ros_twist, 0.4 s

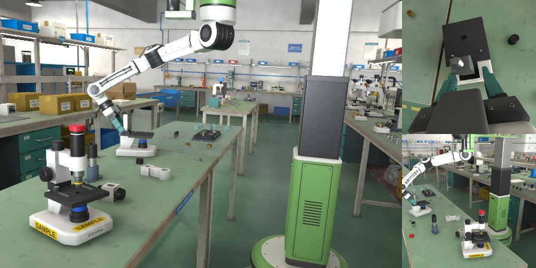R 820 -152 128, -55 -18 -82, -30 95 -1, 57. Base. Camera 41 1289 422, 25 -95 -19, -96 -26 5

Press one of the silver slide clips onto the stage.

twist: {linear: {x: 0.062, y: 0.034, z: 0.115}, angular: {x: 0.03, y: -0.09, z: 0.00}}
gripper: {position: 0.030}
cmd_vel: {linear: {x: 0.000, y: 0.000}, angular: {z: 0.000}}
